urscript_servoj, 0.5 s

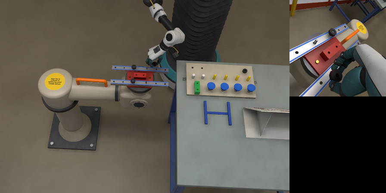R joints -5 53 97 17 -99 103, 330 -597 950, 0 1 -100, -17 -99 -1, 21, tips 15 27 124, 25 62 125, 6 65 125, -10 42 56, -22 42 51. Torso joints 441. Base. Camera 1230 -1180 2524, -41 24 -88, 47 88 2
servoj([-0.0831, 0.9231, 1.6994, 0.2920, -1.7233, 1.7936])
rq_move(199)
set_thumb([0.015, 0.027, 0.124])
set_index([0.025, 0.062, 0.125])
set_middle([0.006, 0.065, 0.125])
set_ring([-0.010, 0.042, 0.056])
set_little([-0.022, 0.042, 0.051])
set_torso([0.441])
set_base([0.000, 0.000, 0.0000])

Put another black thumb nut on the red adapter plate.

servoj([-0.0149, 0.9213, 1.5157, 0.3156, -1.7570, 1.9121])
rq_move(239)
set_thumb([0.017, 0.041, 0.120])
set_index([0.022, 0.054, 0.123])
set_middle([0.006, 0.058, 0.122])
set_ring([-0.010, 0.043, 0.056])
set_base([0.000, 0.000, -0.0001])
